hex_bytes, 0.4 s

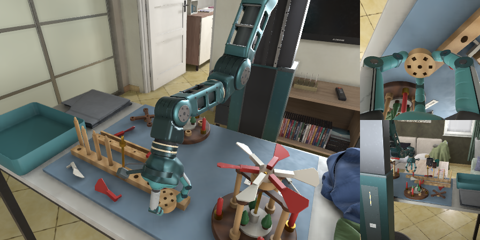R -36 495 419, 2 100 8, 35 -8 93, 51, tips 0 -34 152, 29 17 152, -30 17 152. Base. Camera 566, 0 52 86, 100 -1 0

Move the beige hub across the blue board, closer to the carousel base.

6B7AD859C4F876B2B8C0B800800800800800800800800800800800800
